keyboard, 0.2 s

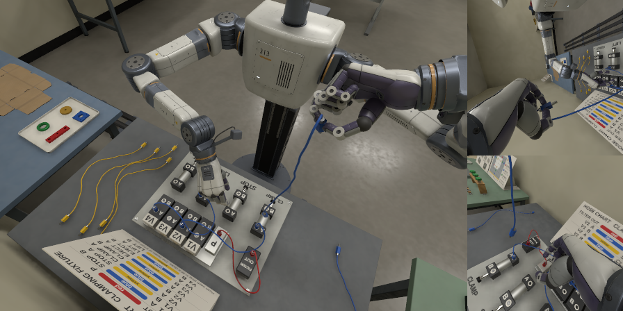R 2 680 323, 34 94 1, 0 1 -100, 21, tips 15 22 124, 15 72 125, 7 44 74, -10 40 66, -21 40 59. L 146 293 265, -73 58 -35, 44 1 -90, 2, tips 18 -34 106, 18 -57 108, 6 -45 63, -10 -43 55, -22 -42 50. Base. Camera 897, 3 82 57, 100 -3 0

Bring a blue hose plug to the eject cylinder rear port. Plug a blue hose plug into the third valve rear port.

R> x1 L> a13 r7 w24 k1 e4 x2 thumb -1 6 4 index -1 -4 4 middle 0 0 -1
